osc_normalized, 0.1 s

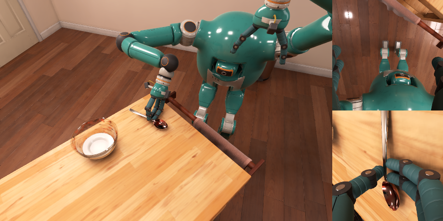R 573 -243 933, 63 -13 -76, -73 24 -64, 1, tips 0 -13 145, 12 6 145, -12 5 145. L 431 88 1223, 0 0 -100, 0 -100 0, 126, tips 0 75 145, 12 -74 147, -12 -74 147. Camera 1056 21 1593, -61 -25 -75, -35 94 -2

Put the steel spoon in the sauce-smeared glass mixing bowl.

[0.001, -0.001, 0.039, 0.000, 0.000, 0.000, 1.00, 0.000, 0.000, 0.000, 0.000, -0.008, 0.001, 0.000, 0.000, 0.000, 0.000, 0.000, 0.000, 0.000, 0.000, 0.000, -1.00, 0.000, 0.000, 0.000, 0.000, 0.000, 0.000, 0.000, 0.000, 0.000]
